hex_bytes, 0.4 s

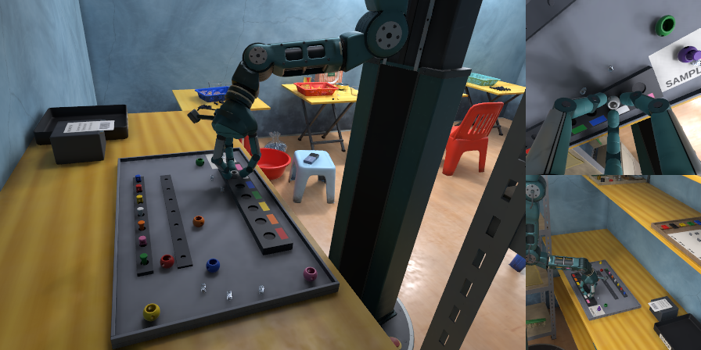R -48 354 700, 1 100 0, 64 0 77, 24, tips 0 -20 152, 18 10 152, -17 10 152. Base. Camera 394, 2 46 89, 100 -5 0

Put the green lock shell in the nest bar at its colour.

8008007B4800800800CA78007D980082380D8007DD80D800800800800
